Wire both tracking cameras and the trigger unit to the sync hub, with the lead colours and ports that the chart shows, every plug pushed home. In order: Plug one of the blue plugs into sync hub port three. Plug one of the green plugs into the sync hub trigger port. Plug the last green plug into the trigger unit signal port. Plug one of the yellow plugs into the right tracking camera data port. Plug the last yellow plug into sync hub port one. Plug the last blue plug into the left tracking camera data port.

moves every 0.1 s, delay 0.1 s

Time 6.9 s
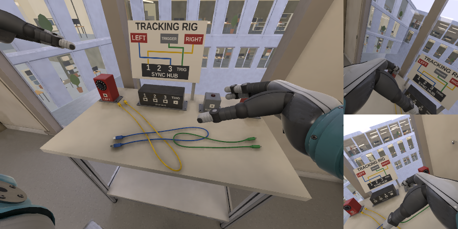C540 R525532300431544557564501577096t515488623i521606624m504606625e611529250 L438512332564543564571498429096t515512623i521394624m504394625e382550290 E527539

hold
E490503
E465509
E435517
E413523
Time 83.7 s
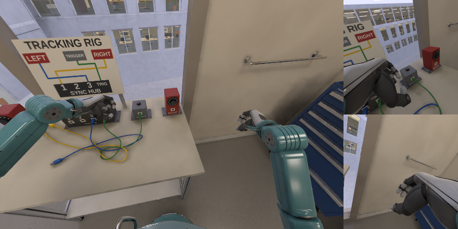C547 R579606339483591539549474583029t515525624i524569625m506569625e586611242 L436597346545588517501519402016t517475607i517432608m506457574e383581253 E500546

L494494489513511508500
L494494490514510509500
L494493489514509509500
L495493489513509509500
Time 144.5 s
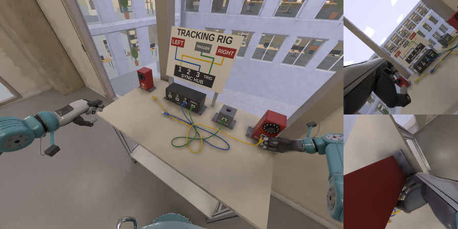C547 R615630333406502534503600502009t515533624i523557624m506558625e613589262 L429588335523582552451557433016t517475607i517432608m506457574e370559232 E500546

R503500503501499500500
hold
hold
hold
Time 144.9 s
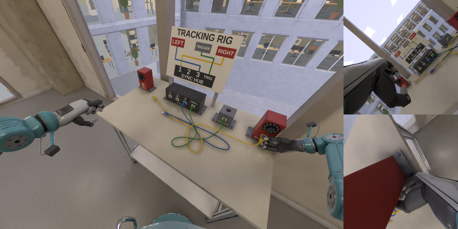C547 R615630334406502534503600501009t515533624i523557624m506558625e613588263 L429589335523582552451557433016t517475607i517432608m506457574e370559232 E500546

hold
hold
hold
hold
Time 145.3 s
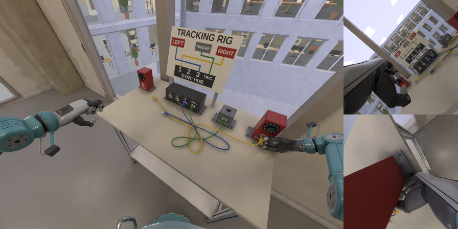C547 R615630334406502534503600501009t515533624i523557624m506558625e613588263 L429589335523582552451557433016t517475607i517432608m506457574e370559232 E500546

hold
hold
hold
hold
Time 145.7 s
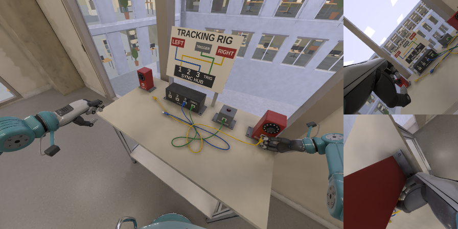C547 R615630334406502534503600501009t515533624i523557624m506558625e613588263 L429589335523582552451557433016t517475607i517432608m506457574e370559232 E500546

hold
hold
hold
hold
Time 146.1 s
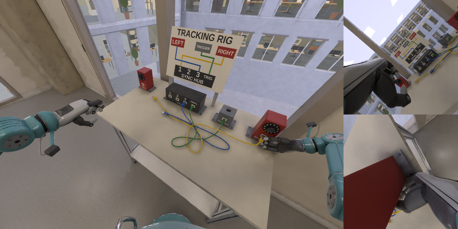C547 R615630334406502534503600501009t515533624i523557624m506558625e613588263 L429588335523582552451557433016t517475607i517432608m506457574e370559232 E500546

hold
hold
hold
hold
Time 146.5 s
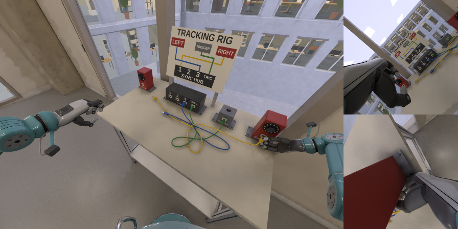C547 R615630334406502534503600501009t515533624i523557624m506558625e613588263 L429588335523582552451557433016t517475607i517432608m506457574e370559232 E500546

hold
hold
hold
hold
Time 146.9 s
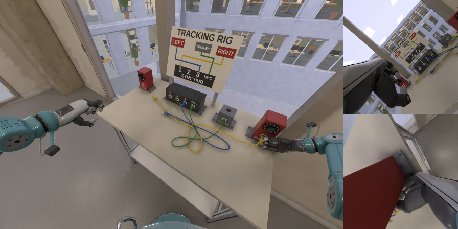C547 R615630334406502534503600501009t515533624i523557624m506558625e613588263 L429588335523582552451557433016t517475607i517432608m506457574e370559232 E500546

hold
hold
hold
hold
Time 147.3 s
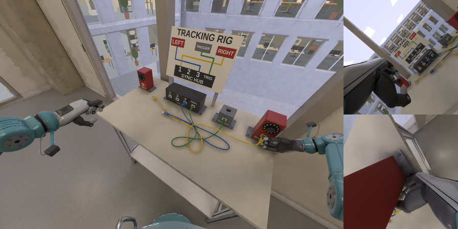C547 R615630334406502534503600501009t515533624i523557624m506558625e613588263 L429588335523582552451557433016t517475607i517432608m506457574e370559232 E500546

hold
hold
hold
hold
hold
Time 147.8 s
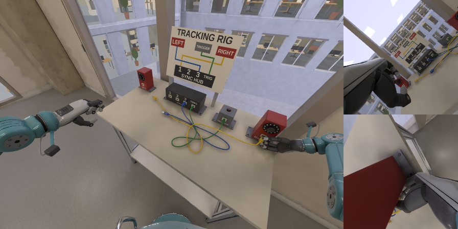C547 R615630334406502534503600501009t515533624i523557624m506558625e613588263 L429588335523582552451557433016t517475607i517432608m506457574e370559232 E500546

hold
hold
hold
hold
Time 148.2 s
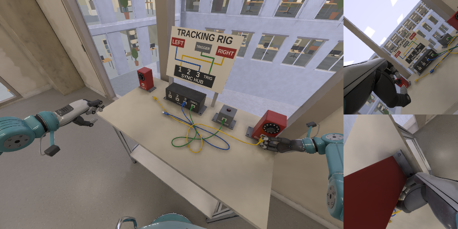C547 R615630334406502534503600501009t515533624i523557624m506558625e613588263 L429588335523582552451557433016t517475607i517432608m506457574e370559232 E500546

hold
hold
hold
hold
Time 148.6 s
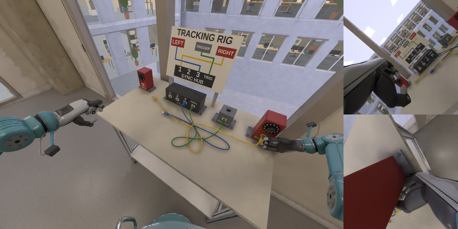C547 R615630334406502534503600501009t515533624i523557624m506558625e613588263 L429588335523582552451557433016t517475607i517432608m506457574e370559232 E500546

hold
hold
hold
hold
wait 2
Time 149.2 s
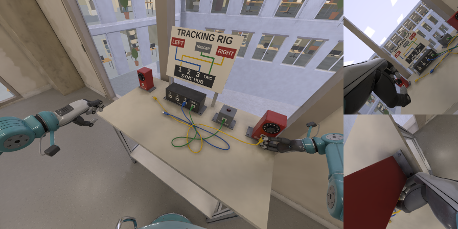C547 R615630334406502534503600501009t515533624i523557624m506558625e613588263 L429588335523582552451557433016t517475607i517432608m506457574e370559232 E500546

hold
hold
hold
hold
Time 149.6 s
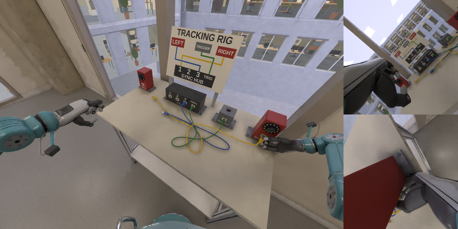C547 R615630334406502534503600501009t515533624i523557624m506558625e613588263 L429588335523582552451557433016t517475607i517432608m506457574e370559232 E500546

hold
hold
hold
hold
hold
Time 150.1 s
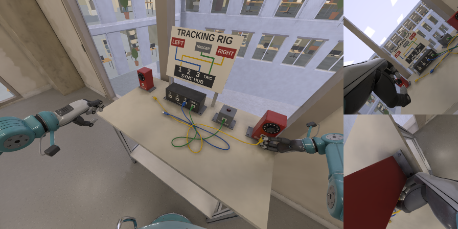C547 R615630334406502534503600501009t515533624i523557624m506558625e613588263 L429588335523582552451557433016t517475607i517432608m506457574e370559232 E500546

hold
hold
hold
hold
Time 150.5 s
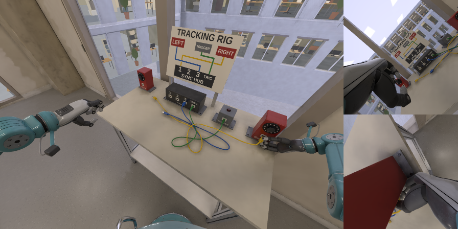C547 R615630334406502534503600501009t515533624i523557624m506558625e613588263 L429588335523582552451557433016t517475607i517432608m506457574e370559232 E500546

hold
Rt501516495i499495499
R502499503501499499500
R499499498501500497500
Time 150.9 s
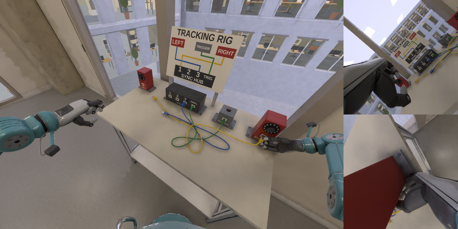C547 R615630334406502534503600501009t515534624i523558625m506558625e613589263 L429588335523582552451556433016t517475607i517432608m506457574e370559232 E500546

R495498493500500494500
R493496491499500489500
R493496491498502484500t500513496i500495498m500495498
R493496493498502483500
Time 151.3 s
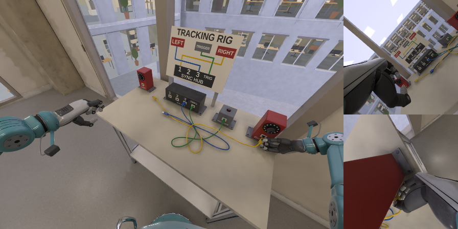C547 R613630330409518536519598500009t515534624i523558625m506558625e611595252 L429589334523582552451556433016t517475607i517432608m506457574e370559232 E500546

R492497494498502483500
R491497495498503483500t500514496i499494498
R490497495498502483500
R490497497498502483500m500494497
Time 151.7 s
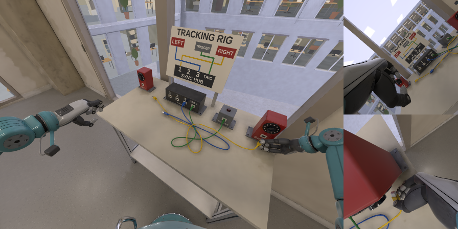C547 R610629328417540538541591496010t515534624i523558625m506558625e611597245 L429589334523582552451556433016t517475607i517432608m506457574e369559232 E500546

R490498498499502483500t501515495
R490498498498502483500
R490498498498503482500m499493497
R490499499498503482500
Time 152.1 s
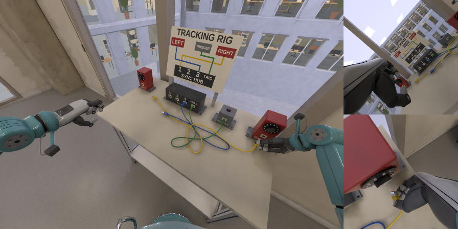C547 R606629327434563540566574491009t515534624i523558625m507558625e610599240 L429589334523582552451556433016t517475607i517432608m506457574e369559232 E500546

R489499499498502483500
R489499499498502483500
R489501499498503482500
R489502499498503482500
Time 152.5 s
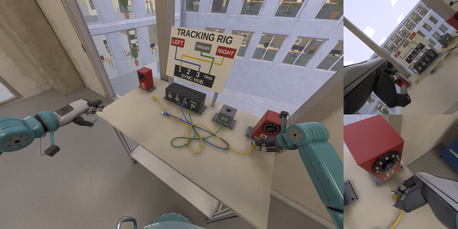C547 R602630327455580541583554487009t515534624i523558625m506558625e609599241 L429589334523582552451556433016t517475607i517432608m506457574e369559232 E500546

R490503500498503483500
R492505500498502483500
R493507500498502482500
R495508500498503482500
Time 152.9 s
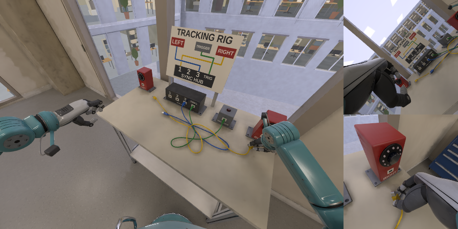C547 R599631326476589540593533483009t515534624i523558625m506558625e608600244 L429589334523582552451556433016t517475607i517432608m506457574e370559232 E500546

R496508500498503484500
R498505500499501490500
Ri499492496
hold
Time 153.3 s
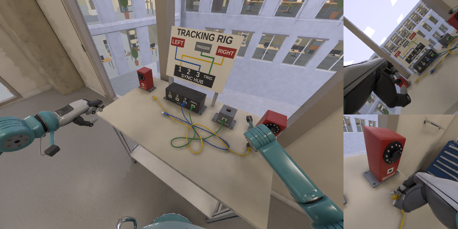C547 R599634326495592539597514480009t516534624i524559625m506558625e605601248 L429589334523582552451556433016t517475607i517432608m506457574e370559232 E500546

R500501500500500500500
hold
R500501500500500499500t499513496i499493498m500495498
R500503500499497495500t499511496i499494498m500496498e503497501
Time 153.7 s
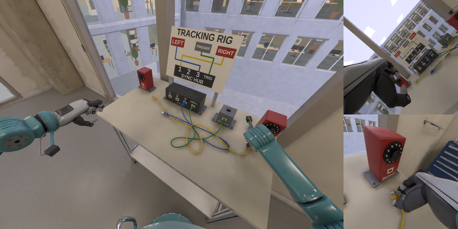C547 R599634326495592539597514480009t516534624i524559624m506558625e605601248 L429589334523582552451556433016t517475607i517432608m506457574e370559232 E500546

R499505500498494491500t499509497i499495499m500497499
R499506503498494491500t498508497
R500507506499495493500t498507498
R500506506500497496500i499495498m500498499
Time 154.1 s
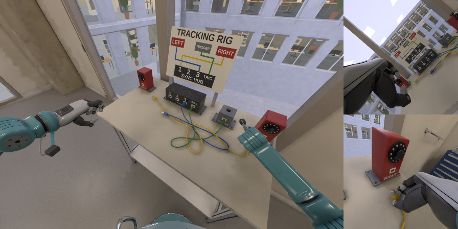C547 R599637328503593537599502487010t515534624i524560625m506558625e605601249 L429589335523582552451556433016t517475607i517432608m506457574e370559232 E500546

R501504505t499506498
R501504504m500499500
R500503504
R500503503t499506499i499496499
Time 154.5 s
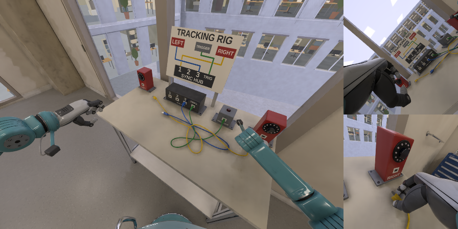C547 R599638329504593537599500488011t515533624i524559625m506558625e604601250 L429589335523582552451556433016t517475607i517432608m506457574e370559232 E500546

Rt500506499
R500501501
Rt500507498
hold
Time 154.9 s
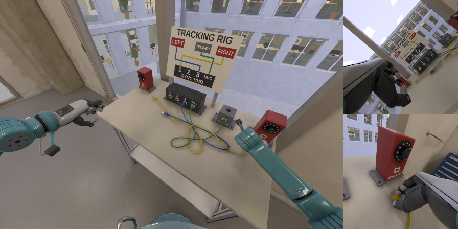C547 R599639330504593537599500488011t514533625i523560625m506558625e604601251 L429589335523582552451556433016t517475607i517432608m506457574e370559232 E500546

hold
hold
hold
hold
hold
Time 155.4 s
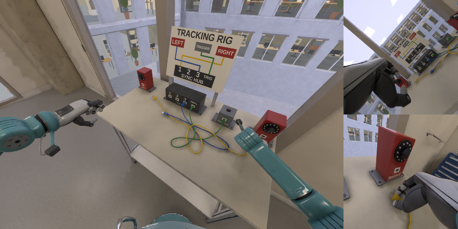C547 R599639330504593537599500488011t515533624i523560625m506558625e604601251 L429589335523582552451556433016t517475607i517432608m506457574e370559232 E500546

hold
hold
hold
hold
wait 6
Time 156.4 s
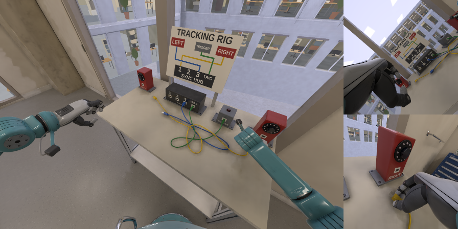C547 R599639330504593537599500488011t515533624i523560625m506558625e604601251 L429589335523582552451556433016t517475607i517432608m506457574e370559232 E500546

hold
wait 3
Rt501506499
hold
hold
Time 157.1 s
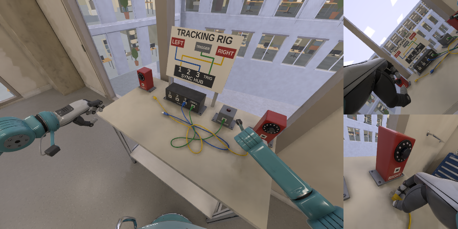C547 R599639330504593537599500488011t515533625i523560625m506558625e604601251 L429589335523582552451556433016t517475607i517432608m506457574e370559232 E500546

hold
hold
hold
hold
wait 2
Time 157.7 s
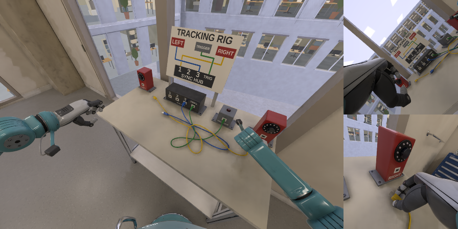C547 R599639330504593537599500488011t515533625i523560625m506558625e604601251 L429589335523582552451556433016t517475607i517432608m506457574e370559232 E500546

hold
R500501499508500499500
R500501497515500498500
R500501496518500497500e506501478
R500502497519500497500e505501479
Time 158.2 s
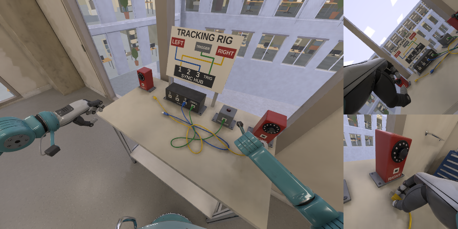C547 R599638330506587550599500488011t515533625i523560625m506557625e605601244 L429589335523582552451556433016t517475607i517432608m506457574e370559232 E500546

R500502497519500498500
R499502497518500498500
R499502499511500498500
R500501500
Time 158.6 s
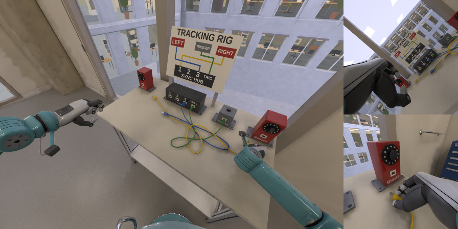C547 R599638330509571570599500488011t516533625i523560625m506558625e606602237 L429588335523582552451556433016t517475607i517432608m506457574e370559232 E500546

R500501500501500500500
hold
Rt499506498i500496499
Rt499507498
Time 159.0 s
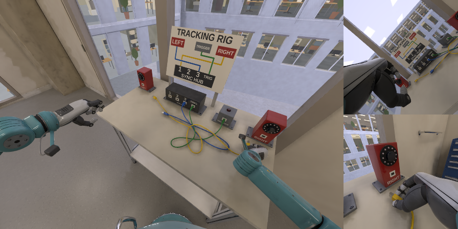C547 R599638330509569571599500488011t516533625i523560625m506558625e606602237 L429589334523582552451556433016t517475607i517432608m506457574e370559232 E500546

hold
R500499500500500501500t499509497i499495498
R501494500500500503500t500516495i499492497m500496498
R503489500500500507500t501523491i498488495m499492496
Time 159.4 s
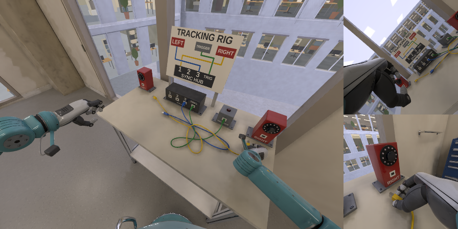C547 R599638329508570571599501488011t515533625i524560625m506558625e606602237 L429589334523582552451556433016t517475607i517432608m506457574e370559232 E500546

R503488499501499512500m499491496e513490495
R503491499502499516500t502522491e515488492
R504492499502499518500i498488496
R505493499501499519500t503522492m500490496
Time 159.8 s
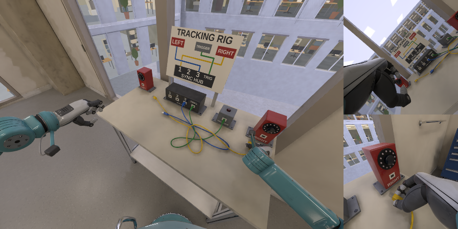C547 R599634329494569572597520489009t514535624i524559625m506558625e612598233 L429589335523582552451556433016t517475607i517432608m506457574e370559232 E500546

R505493498501499519500
R506494498502499519500
R507495498502498519500
R508495497501498518500e514485487
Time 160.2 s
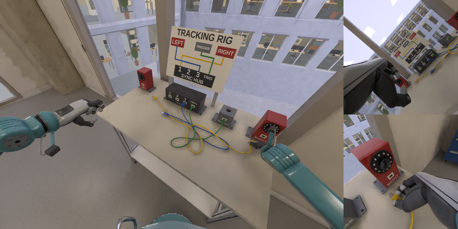C547 R601631329476564573589544490009t515535624i524559625m507558625e616594229 L429589335523582552451556433016t517475607i517432608m506457574e370559232 E500546

R508496497501499518500e513485488
R508498497501499519500e510487488
R508498497502499519500e508488488
R509498497502499518500
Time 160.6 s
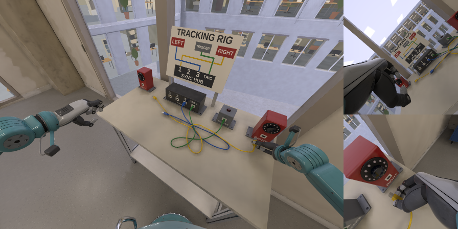C547 R604629327456551574571570493009t515535624i524558625m507558626e622587222 L429588334523582552451556433016t517475607i517432608m506457574e370559232 E500546

R509499497501499518500
R509500497501499519500
R509500498502499519500
R509501498502499519500
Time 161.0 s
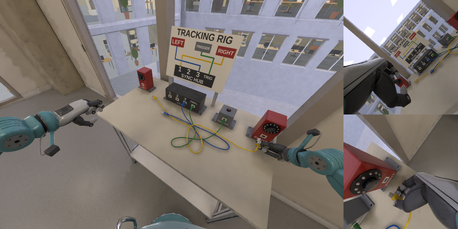C547 R607628326443536574549587495009t515535624i524558625m507558626e623584219 L429588334523582552451556433016t517475607i517432608m506457574e370559232 E500546

R509502500502499519500
R509503501501499519500
R508504502501499518500
R506505504502499518500
